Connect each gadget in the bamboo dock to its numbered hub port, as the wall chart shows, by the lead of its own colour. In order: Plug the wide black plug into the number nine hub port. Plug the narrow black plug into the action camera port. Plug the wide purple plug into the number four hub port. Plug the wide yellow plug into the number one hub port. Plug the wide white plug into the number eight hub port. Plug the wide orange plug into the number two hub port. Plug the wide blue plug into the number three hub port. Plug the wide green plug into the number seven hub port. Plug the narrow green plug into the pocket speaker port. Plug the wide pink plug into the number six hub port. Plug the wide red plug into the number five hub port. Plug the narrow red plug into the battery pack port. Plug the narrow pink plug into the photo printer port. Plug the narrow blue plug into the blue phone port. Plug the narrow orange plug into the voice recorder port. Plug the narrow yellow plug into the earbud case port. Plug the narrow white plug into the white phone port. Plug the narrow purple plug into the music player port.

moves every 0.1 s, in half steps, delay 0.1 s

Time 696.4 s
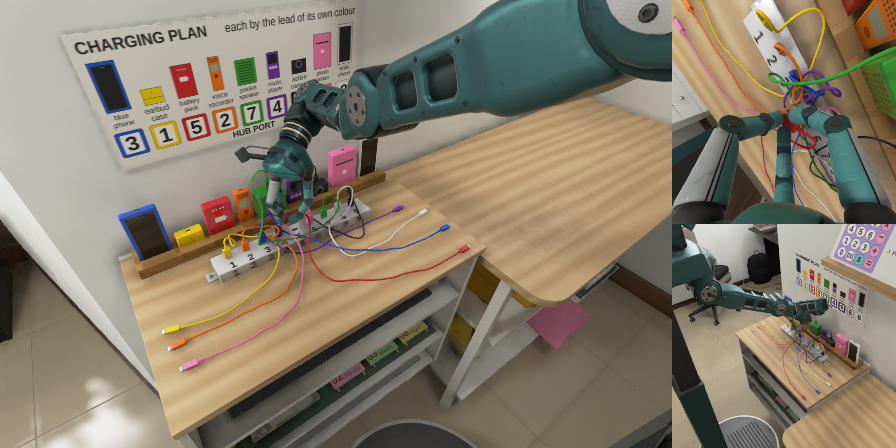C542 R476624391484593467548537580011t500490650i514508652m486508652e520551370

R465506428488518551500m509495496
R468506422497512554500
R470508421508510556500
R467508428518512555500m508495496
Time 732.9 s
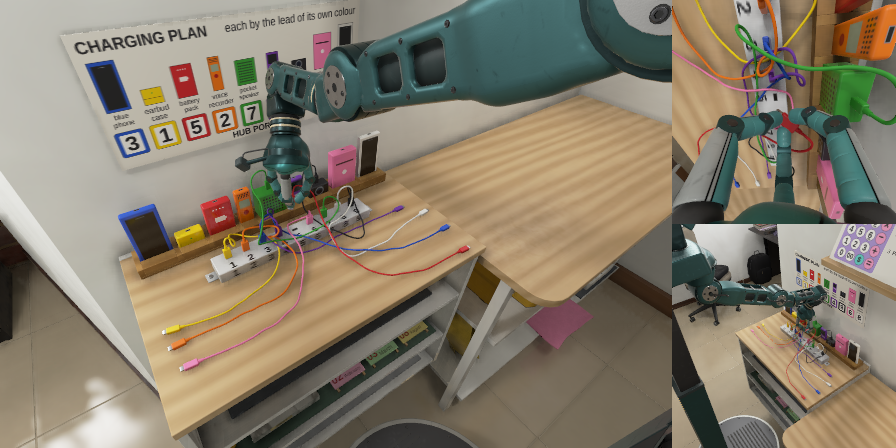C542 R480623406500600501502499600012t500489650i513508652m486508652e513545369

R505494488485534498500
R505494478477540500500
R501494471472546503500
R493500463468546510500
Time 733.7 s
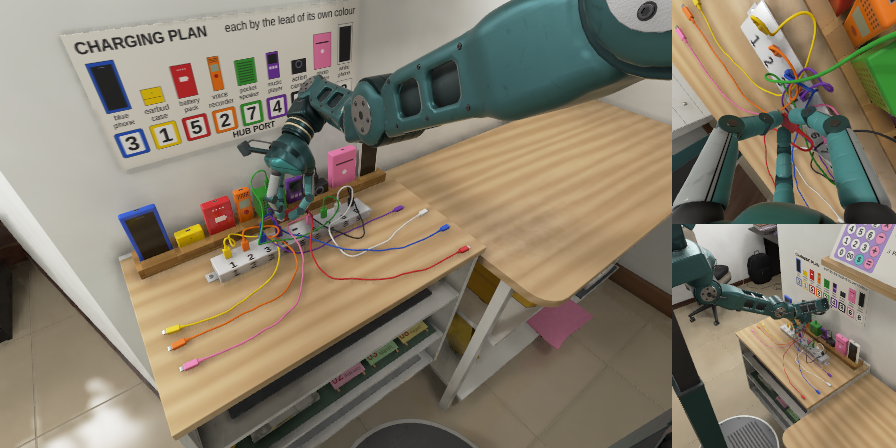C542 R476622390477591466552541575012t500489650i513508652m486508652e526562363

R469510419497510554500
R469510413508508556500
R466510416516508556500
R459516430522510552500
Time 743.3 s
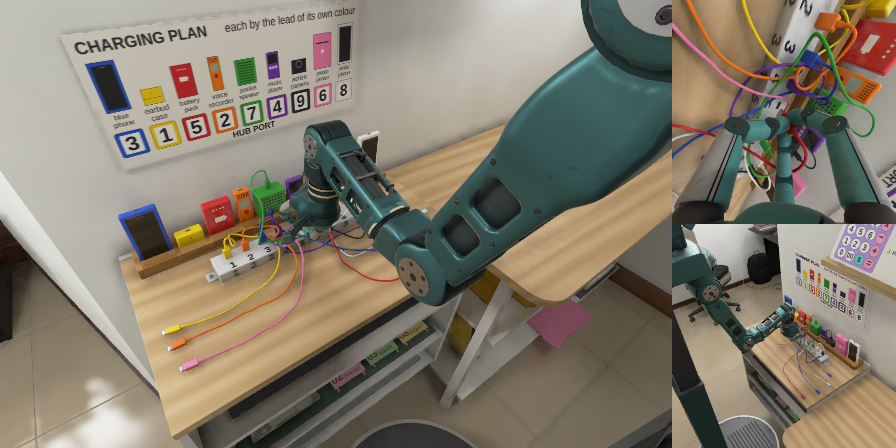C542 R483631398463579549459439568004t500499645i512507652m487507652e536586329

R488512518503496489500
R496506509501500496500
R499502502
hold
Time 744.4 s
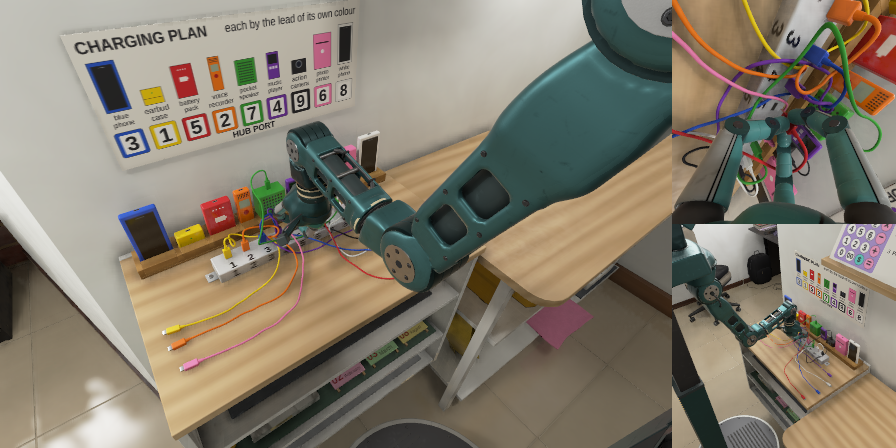C542 R482633400466580550455440566004t500499645i512507652m487507652e533584331

R500512500
R500510500
R500508500
R500506500
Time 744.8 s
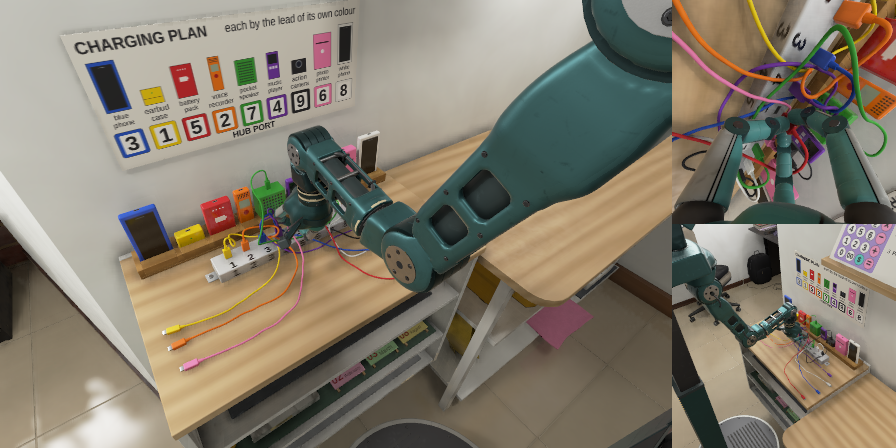C542 R482635400466580549455440566004t500499645i512507652m487507652e533584331

R500506500
R500504500
R500504500
R500504500
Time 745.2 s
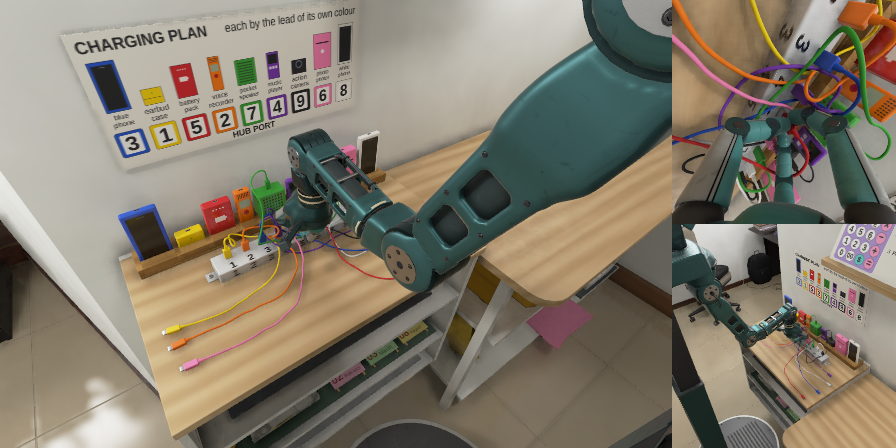C542 R482637400466580549455440566003t500499645i512507652m487507651e533584331

R500504500
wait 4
R500506500
R500508500
R500510498
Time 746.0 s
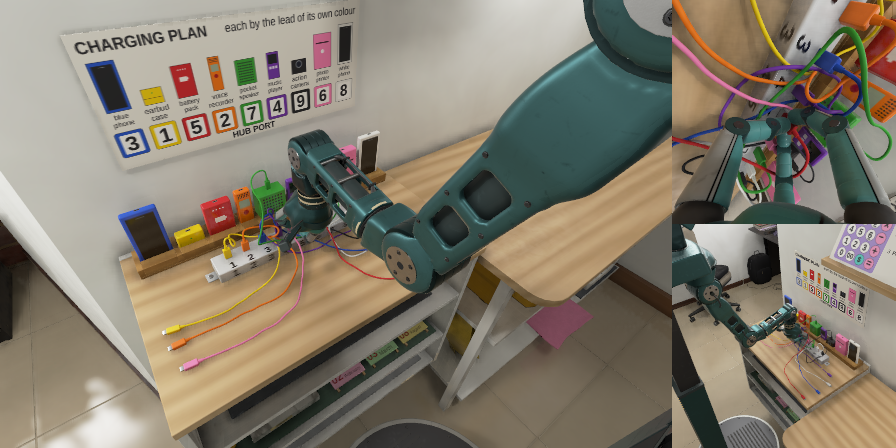C542 R482637400466580550455440566003t500500644i512507652m487507651e533584331

R500512498
R500514500
R500516500
R500516500
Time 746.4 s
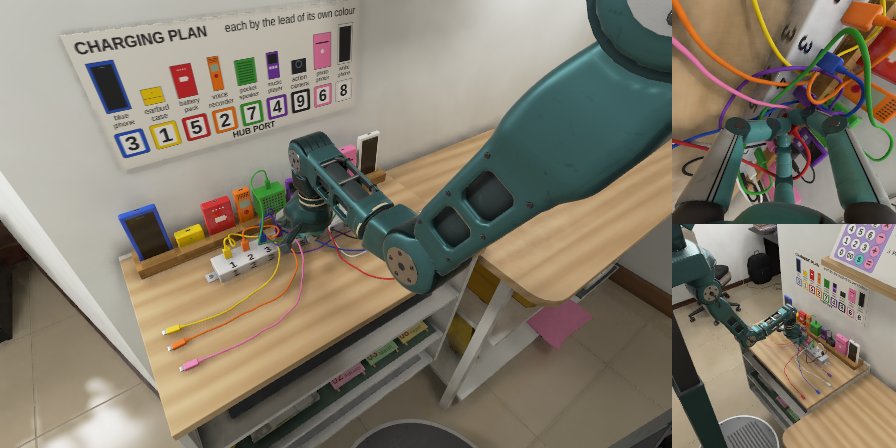C542 R482638400466580550455439565003t500500644i512507652m487507651e533584331

R500516498
hold
hold
Rt500507495
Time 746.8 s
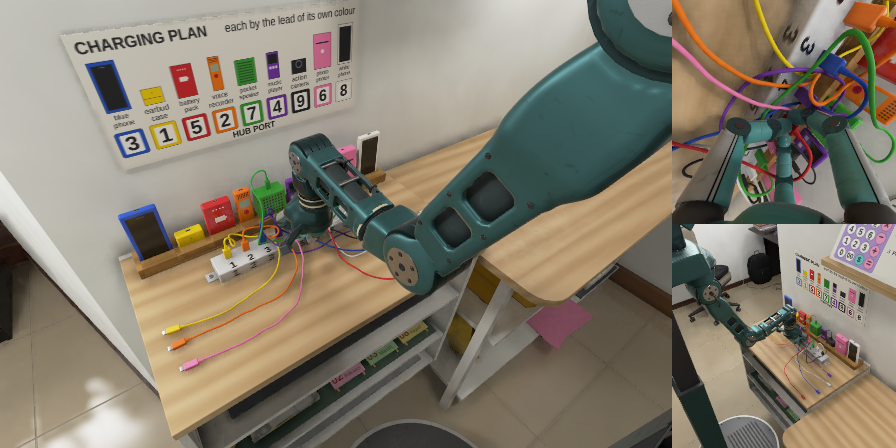C542 R482638400466579550455439565004t500502643i512507652m487507651e533585331

hold
hold
R500510500
R500508500
R500506500
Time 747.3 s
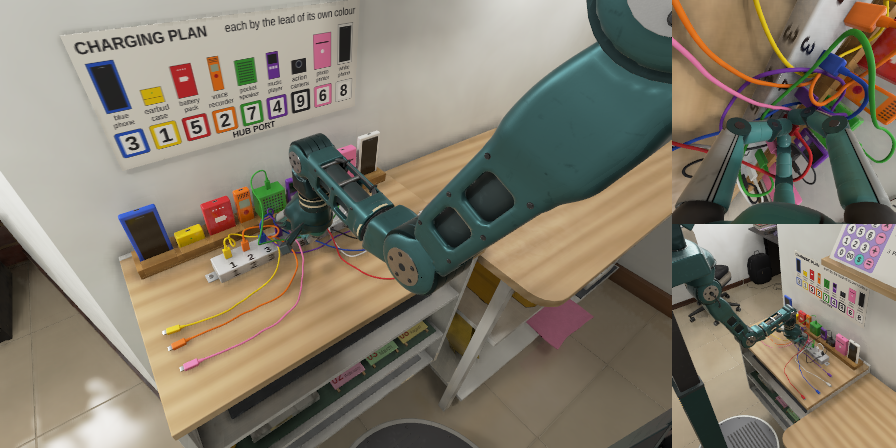C542 R482638400466580550455439565004t500502643i512507652m487507651e533585331

R500504500
hold
R500504498
hold
hold
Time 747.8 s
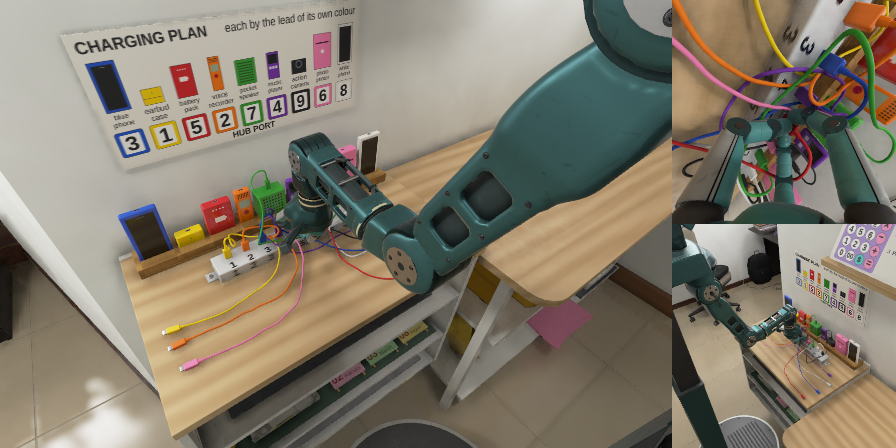C542 R482638400466580550455440566004t500502643i512507652m487507651e533585331

R500502500t500505497i470483478m530483478
Rt500495503i482490489m518490489
R500502500500500500500t500484507i498499498m503499498
Rt500480509i504502501m497502501
R500500500t500483507m497502501
R500498500i504502501m497502501
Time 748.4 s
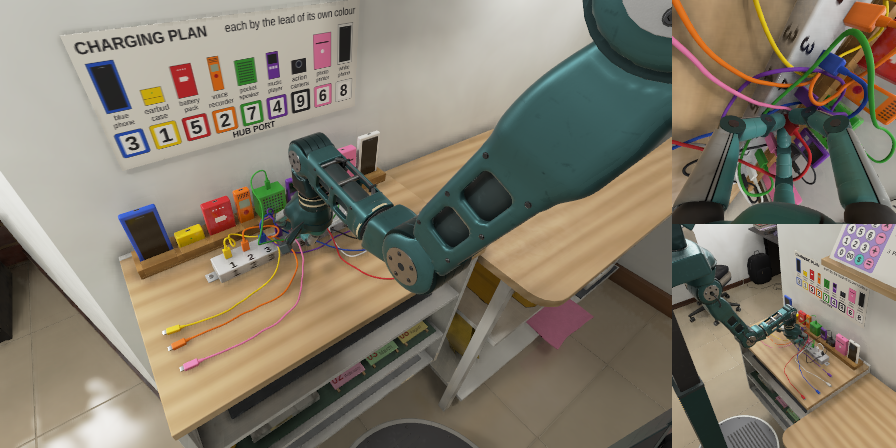C542 R482638400466580550455440566013t500489650i514508652m485508652e534585331

R502494500502500501500t500492503
R501488498505500503500t500492503
R501482498507500504500i502501500m500500499
R500480498508500506500i500500499m501500500
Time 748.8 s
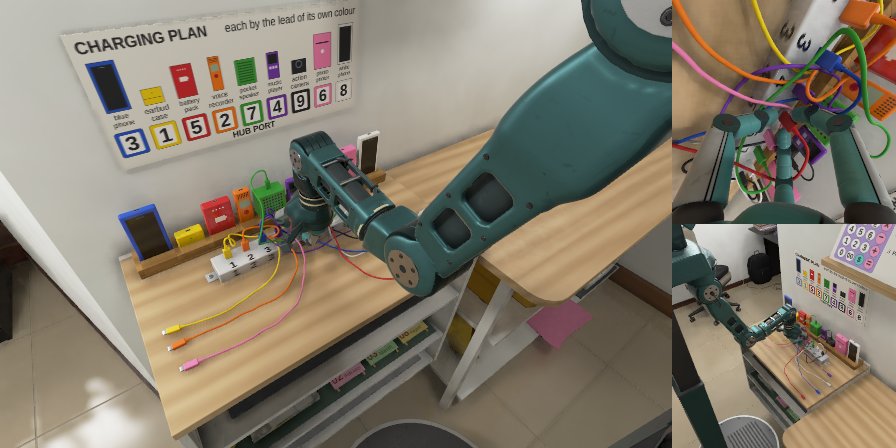C542 R482636400465578552456437564024t500480653i517510653m483510653e535585329

R500482500507500504500t500501500i499499500
R500488500505500503500t500503499
hold
hold
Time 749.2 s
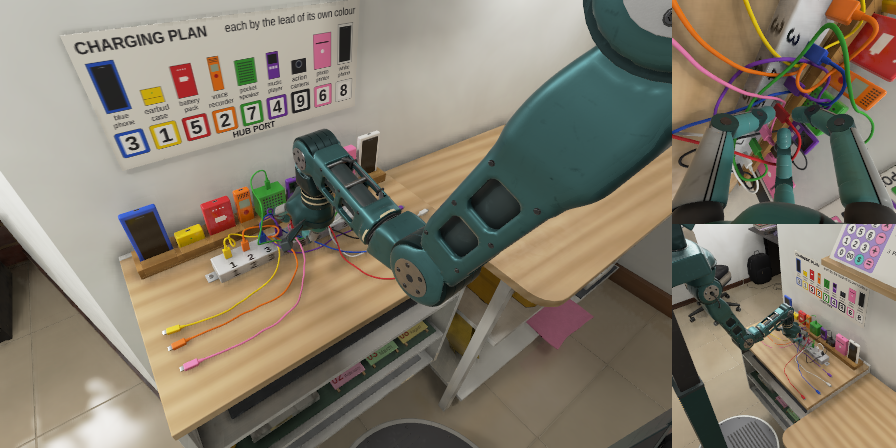C542 R482633400462575555457434561023t500479653i517510653m483510653e536586327

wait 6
R500498502t500503500i497498500m503499500
R499496502t500505500i495497500m505497500
R497496505t500505500
Rt500501499i498499499m502499499
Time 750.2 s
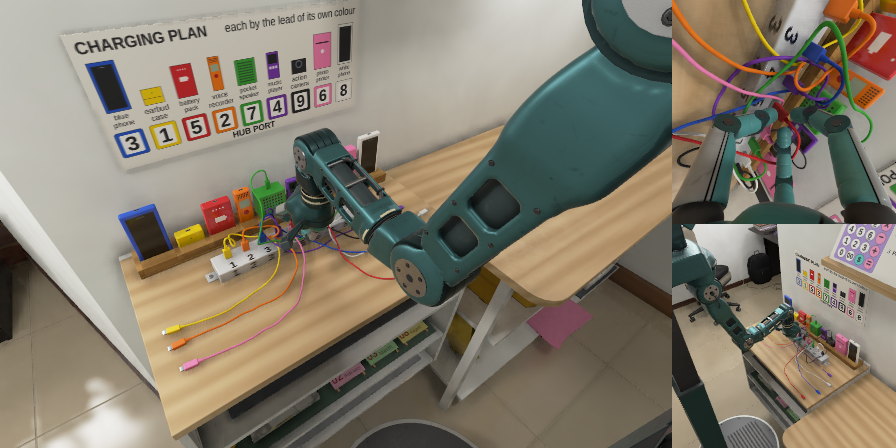C542 R482632401462574555458433561017t500483653i514508653m485508653e536586328

Rt500504498i495497497m505497497
Rt500502500i498499500m502499500
R500502500t500502500i497498499m503498499
R500504500t500501500i498499499m502499499
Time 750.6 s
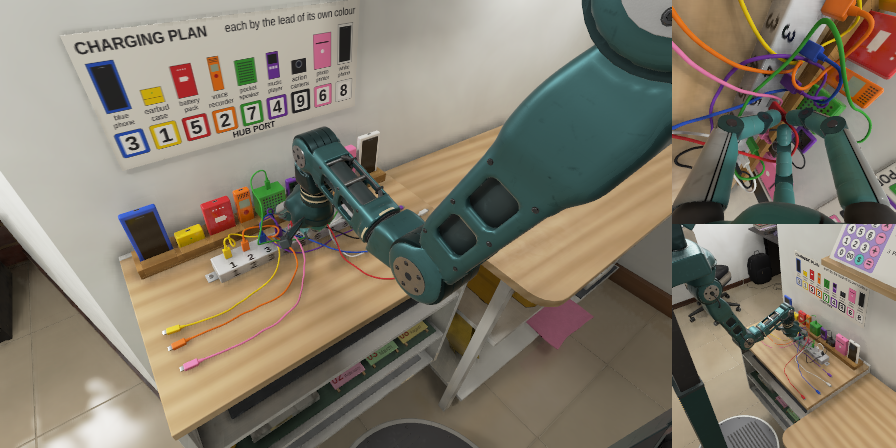C542 R482632401462574555458433561007t500487651i510506651m490506651e536586328

R500504500t500502499i496498498m504498498
R500504500t500500501i501501501m499501501
R500506500
Rt500499501i502501502
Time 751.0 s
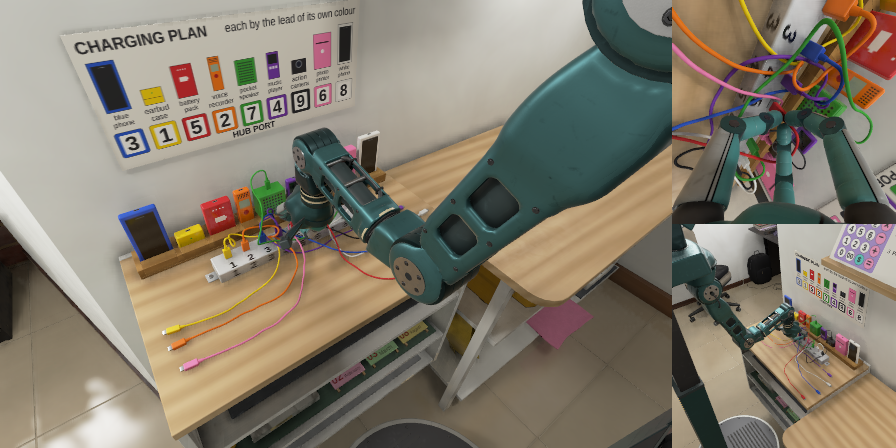C542 R482632401462574555458433561005t500489651i509505651m490505651e536586328

R500502500
hold
hold
Rm500500501
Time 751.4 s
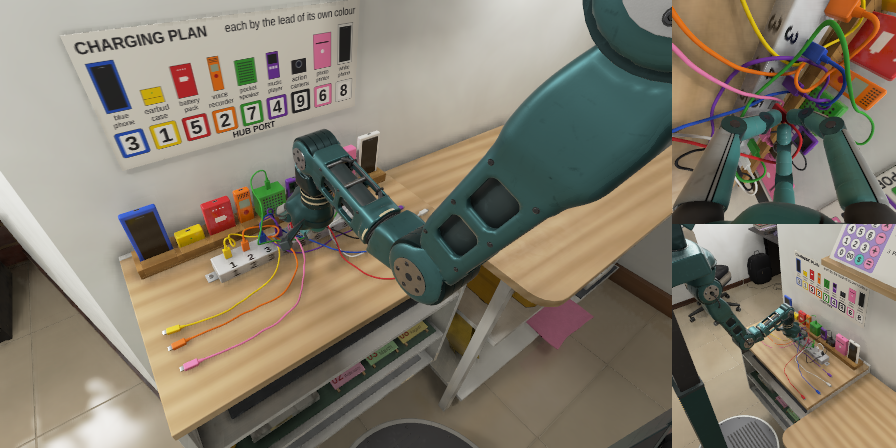C542 R482633401462574555458433561008t500488653i511506653m489506652e536586328

hold
Ri500500499
Ri499500499
hold
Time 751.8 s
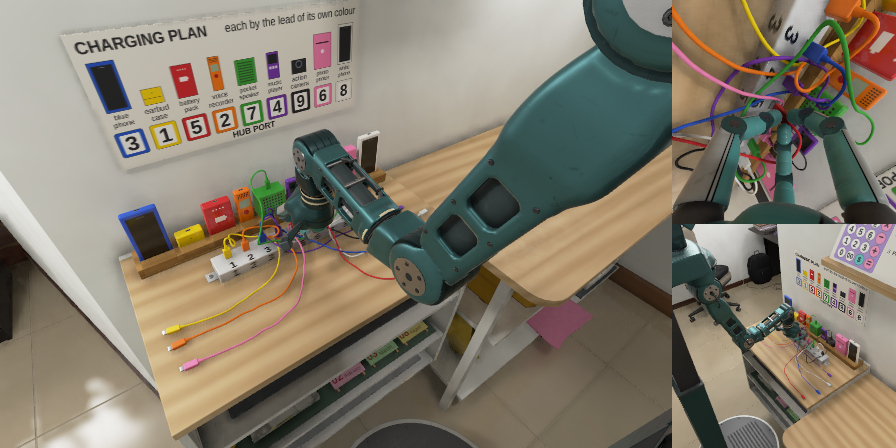C542 R482633401462574555458433561009t500488652i511507653m489506653e536586328

hold
Rm501500499
Ri499499499
hold
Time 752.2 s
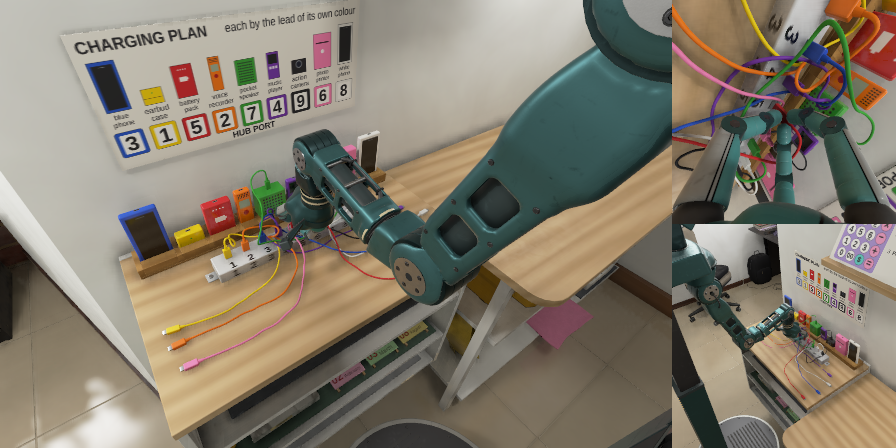C542 R482633401462574555458433561009t500488652i511507653m489506653e536586328

hold
hold
Ri498499500
Rm501499499
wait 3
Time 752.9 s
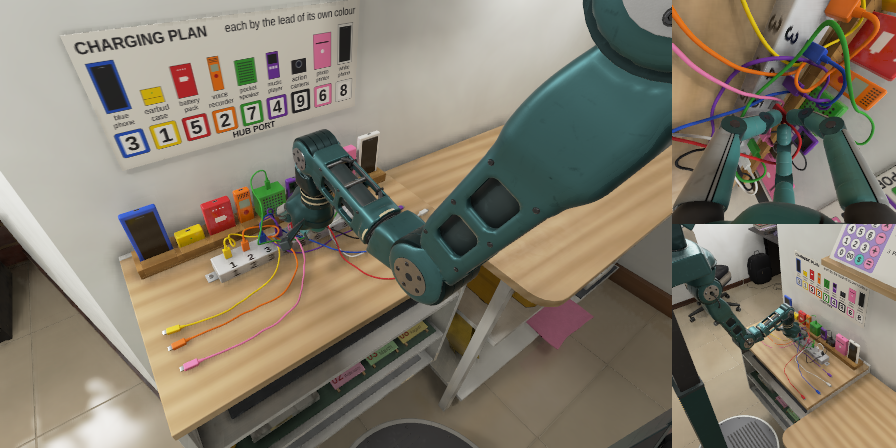C542 R482633401462574555458433561008t500488652i511506653m489506652e536586328

Rm502499500
Ri498499499
hold
hold
Rm502499499
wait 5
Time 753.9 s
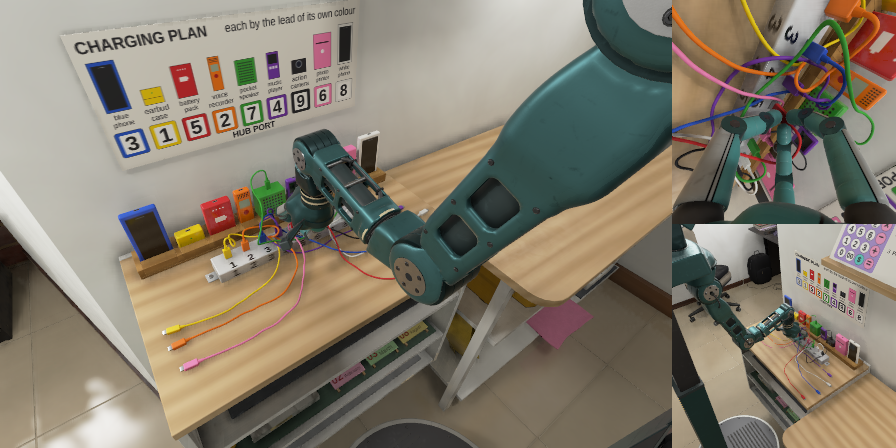C542 R482633401462574555458433561008t500488652i511506653m489506653e536586328

hold
Ri498499498m502499499
hold
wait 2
R500500500t500499500i500500499m500500499
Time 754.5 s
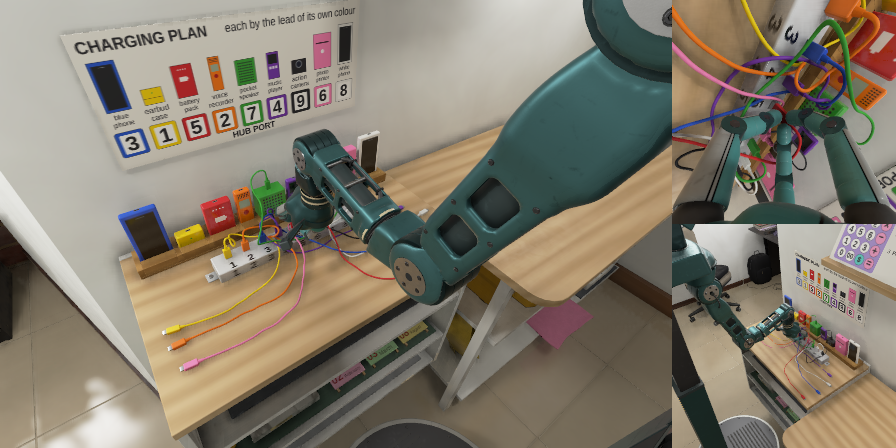C542 R482633401462574555458433561007t500488652i510506652m490506652e536586328

R500498500i501500500
Rt500499500
R499498502
R497498503i501501501m499501501
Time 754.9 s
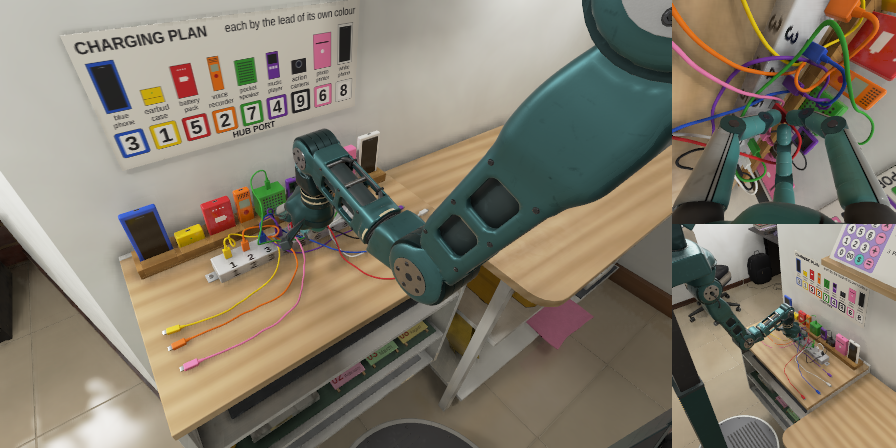C542 R482633401462575555458433561008t500487653i511506651m490506652e536586328

R497500503
hold
hold
R500502500
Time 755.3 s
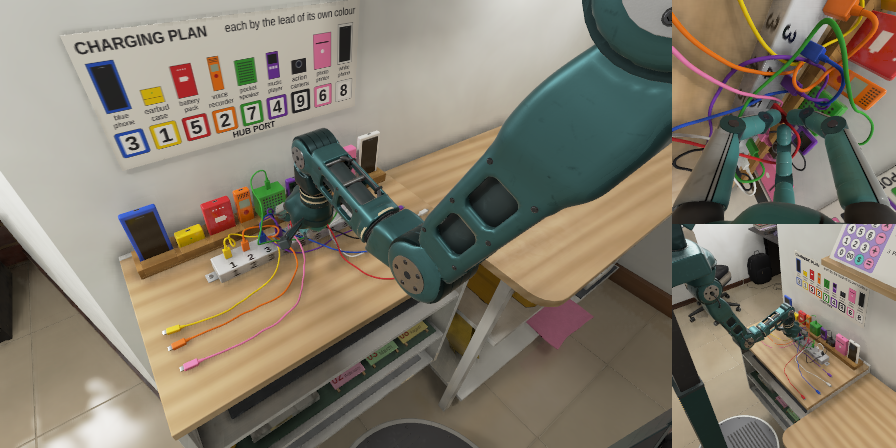C542 R481633401462575555458433561010t500487653i511507652m489507652e535586328

hold
R500504500
hold
R501504498
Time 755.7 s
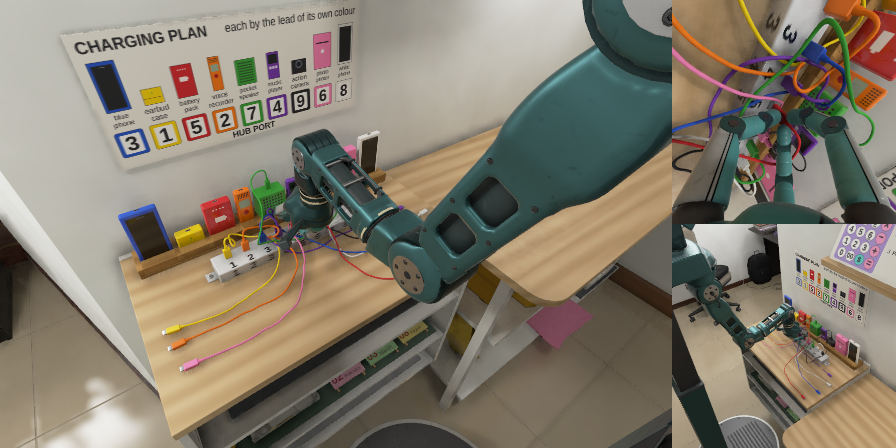C542 R481633401462574555458433561010t500487653i512507652m488507653e535586328

hold
R501502498
R503502495500500500500
hold
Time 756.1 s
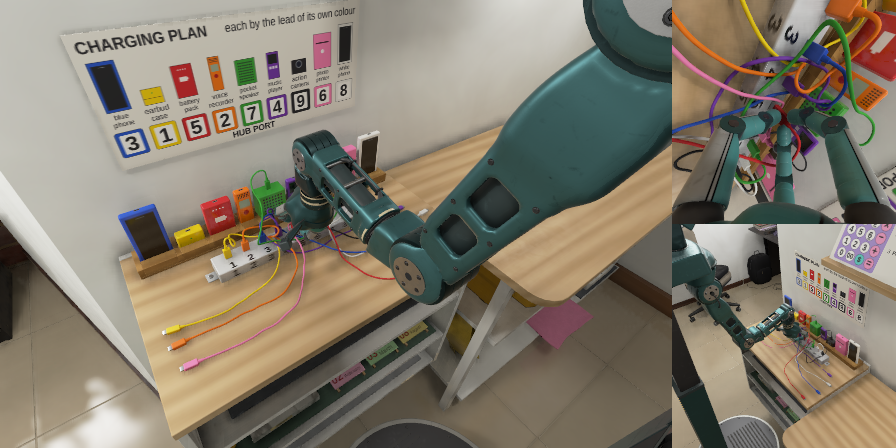C542 R482633401462574555458433561011t500487653i512507652m487507653e536586328

R501504498
hold
Rm502499499
hold
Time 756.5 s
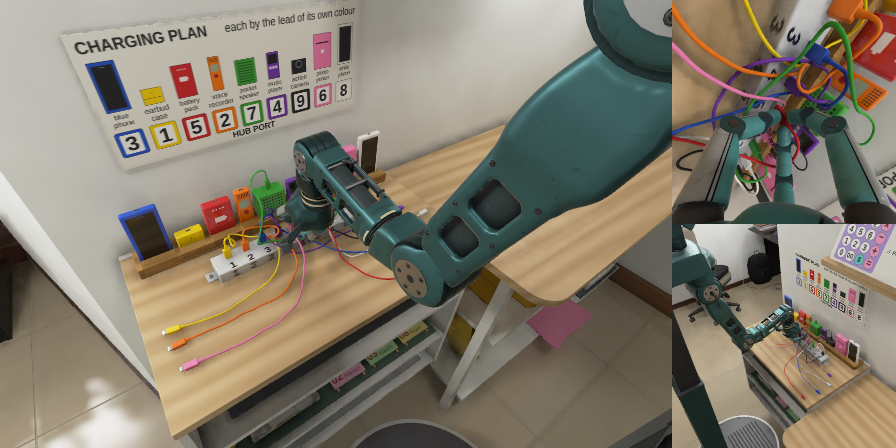C542 R482633401462574556458433561012t500487653i512507652m487508653e536586327

hold
Rm503498499
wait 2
R498504499t500502499i497498499m504498498
R498506499t500506498i493496497m508495496
R498508499
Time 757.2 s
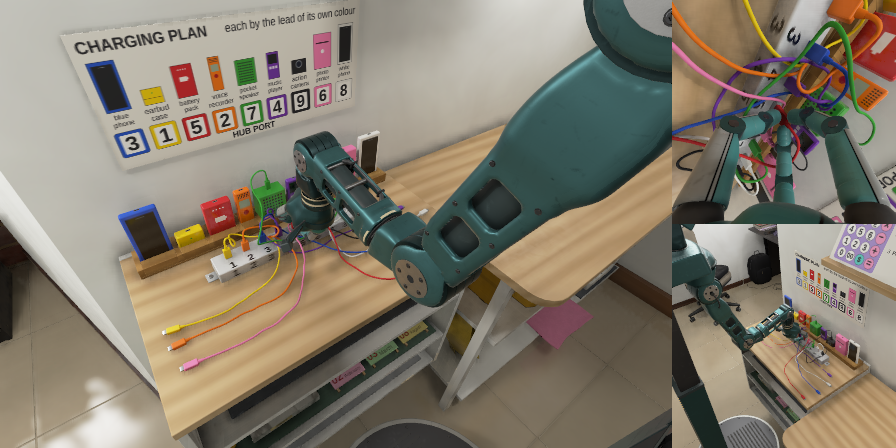C542 R482633401462574556458433561011t500487652i512507652m487507653e536586327

R500510498t500504498
R500512498t500497502i500500501m502499500
R500514498t500495502
R500516498m503498500
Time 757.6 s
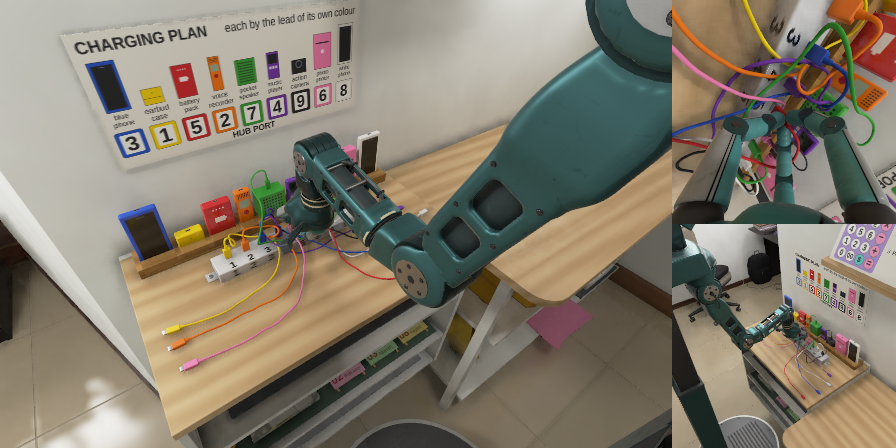C542 R482634401462574556458432561008t500491651i511506653m487508653e536586327

R500516498t500498501m505497499
R499514496m507496498
R499514494t500501500m509495497
R497514495m511494496
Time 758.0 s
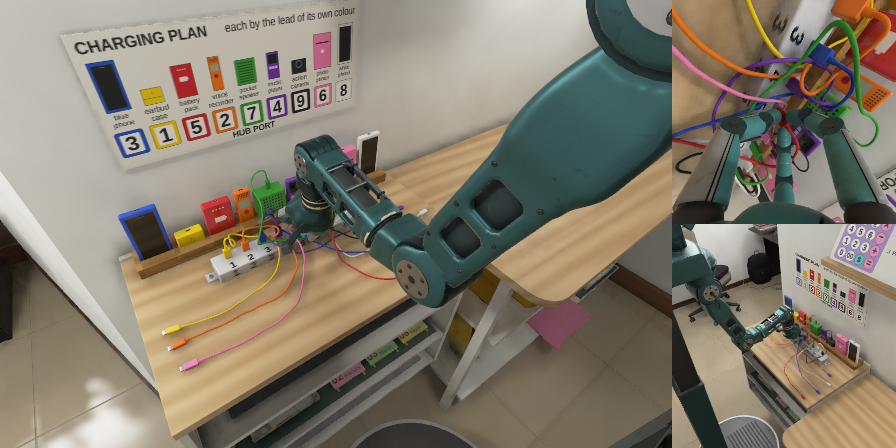C542 R482635401462573556458432560013t500487653i510506653m484509655e536586327

Rm512493496
Rm513493495
Rm514492495
Rm515492494
Rm515491493
Rm516491493
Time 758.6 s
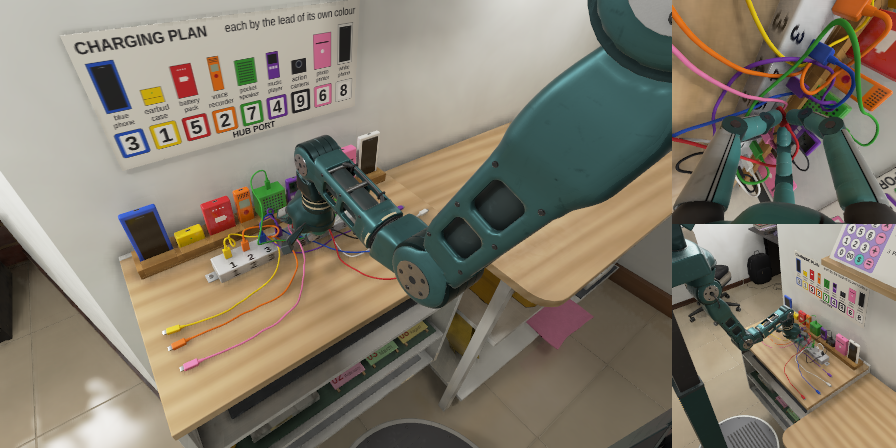C542 R482635401462573557459432560011t500488653i511506653m485509655e536586327

Rm516490492
Ri500500499m517490491
R496512493m518490491
R494510491m518490491
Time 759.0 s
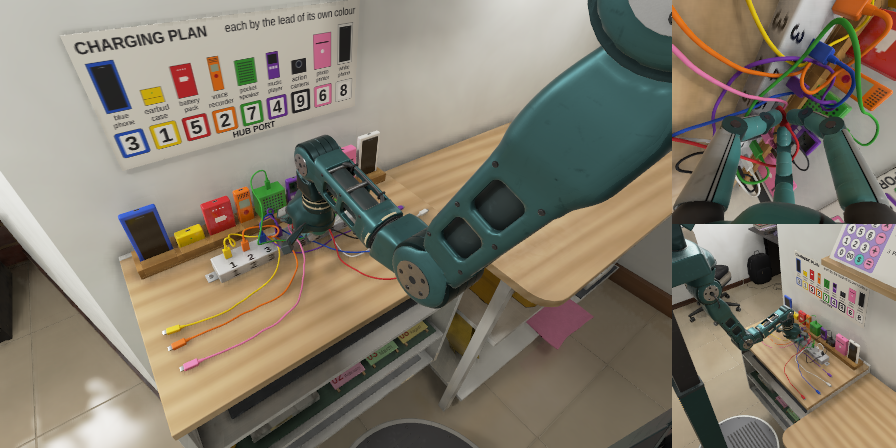C542 R482634401462573557458432560011t500488653i511507653m487508654e536586327

R494510491m518490491
R494508491m517490491
Ri498499499
Ri497498499m514492492
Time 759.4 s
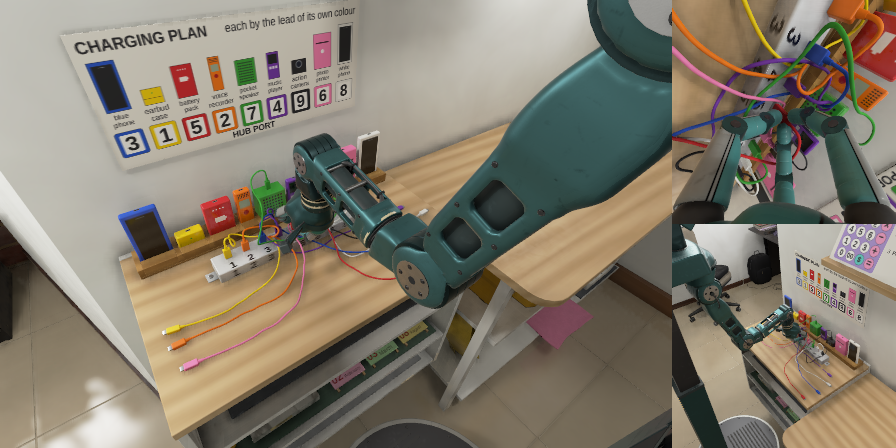C542 R482634400462573556458432560007t500488653i513507653m492504651e536586327

Ri496498499m512493493
R500512498m511494494
Ri495497498m510494494
Rt500501499i494497498m509495495
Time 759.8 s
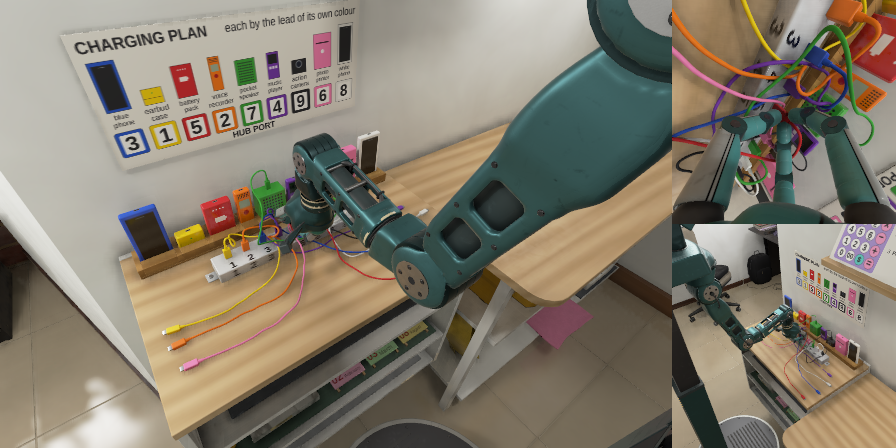C542 R482634400462573556458432560007t500487653i513508654m493504650e536586327

Rm508495495
Ri493496497m507496496
Rm507496497
Rm506496497
Ri493496496m505497498
Ri492495496
Rt500502499m504497498
Rm504498499
R500512500i491495495m503498499
R502512501
Rm502499500
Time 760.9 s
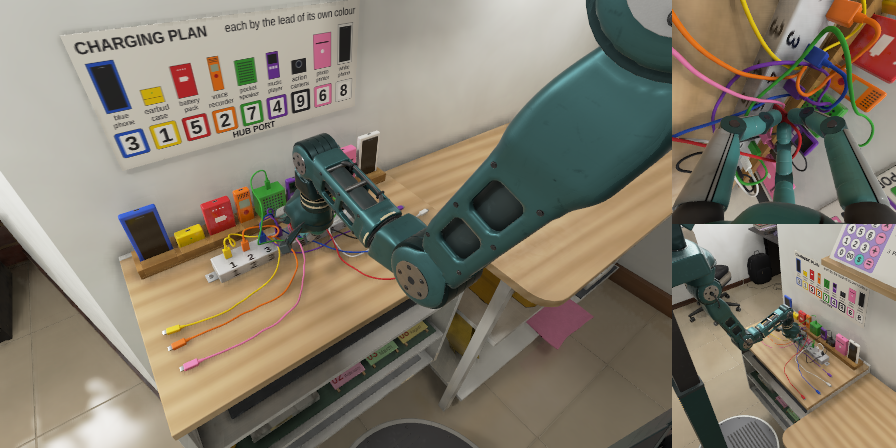C542 R481634400462574556458432561007t500488652i512507653m492504651e536586327

R502514501i490494495
Rm501499500
R502516501m501499501
R502518501m500500501
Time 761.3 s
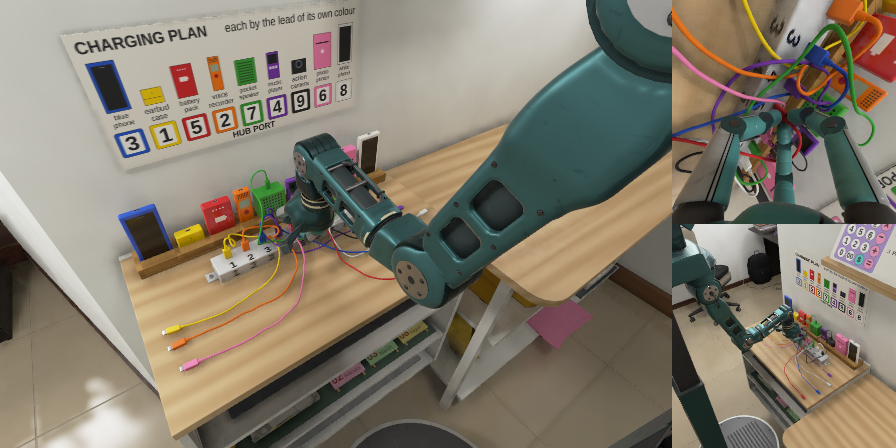C542 R482634401462573556458432560007t500488652i512507653m492505651e536586327

Ri489494494
R500516500m500500501
Rt500502500
R501514498498500499500m500500501
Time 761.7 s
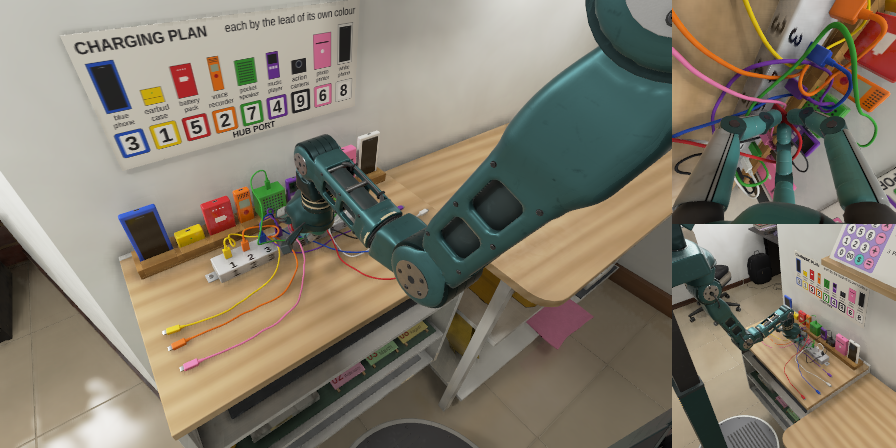C542 R482634401462573556458432560007t500488652i511507653m491505652e536586327

Rm500500501
Ri489494494
hold
Rm500500499
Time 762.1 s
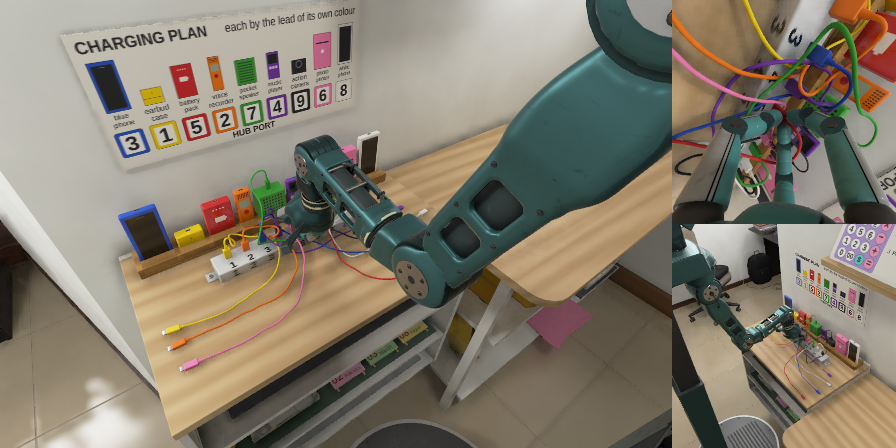C542 R482635401461573556459432560008t500488653i511506653m489506653e536586327

Ri489493494
hold
hold
Rt500501499i488493494
R502514501m502499499
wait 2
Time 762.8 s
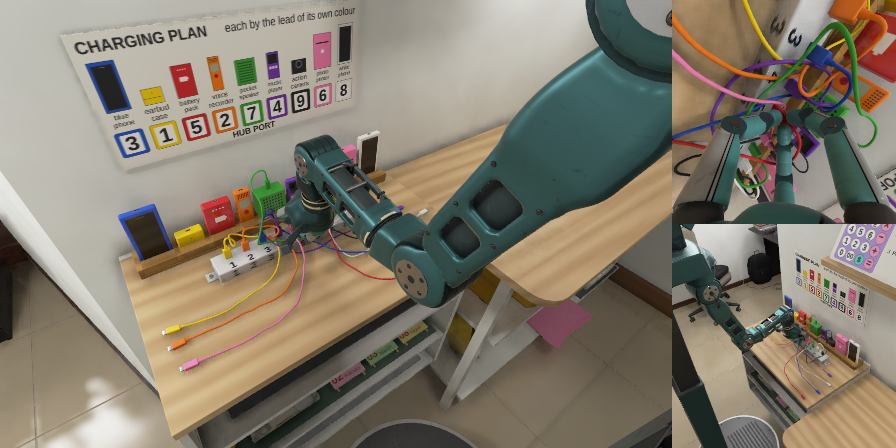C542 R482635401461573556459432560008t500488652i511506652m489506652e536586327

hold
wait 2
R504510499t500494500i494497496m496502500
R504506499t500492500i496497496m494503500
R504502499t500492500i497498496m494504500
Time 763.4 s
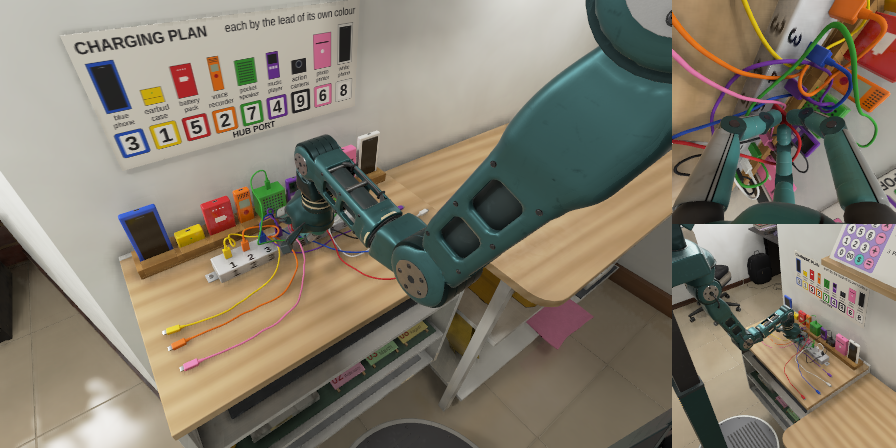C542 R482635401461573556459432561009t500487652i511506652m489507652e536586327

R503498497t500496500i499500497
R501496498t500500501i501501499m498501500
R500494500t500501500i502501500
Ri505503503
